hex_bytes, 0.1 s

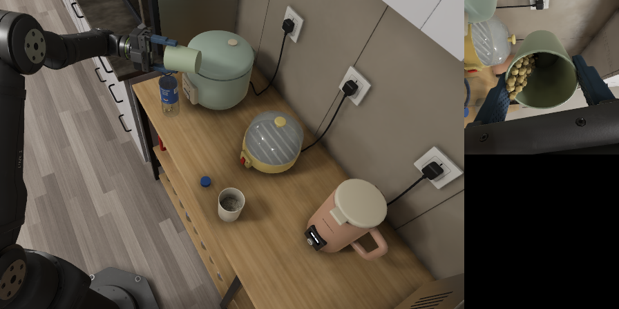R -109 625 717, 97 -6 -25, -1 -98 21, 74. Camera 891, 8 84 53, 99 -10 0

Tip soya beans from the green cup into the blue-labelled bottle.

81F80C80180080F688606
